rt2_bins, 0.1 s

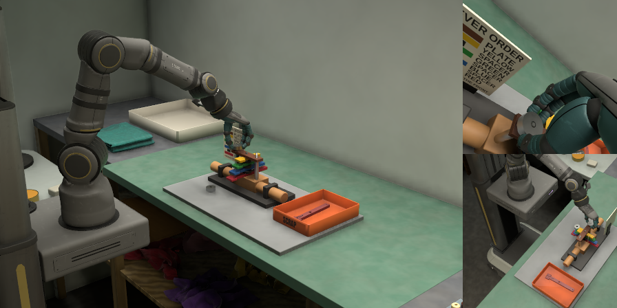R 511 -37 141, 0 0 -100, 97 -26 0, 21, tips 12 21 104, 21 55 106, 5 55 105. Base. Camera -522 -1301 711, 59 73 -34, 78 -63 -1

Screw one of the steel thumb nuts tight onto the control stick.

0 128 128 128 128 128 110 240 128 128 128 128 128 128 128 128 128 128 128 128
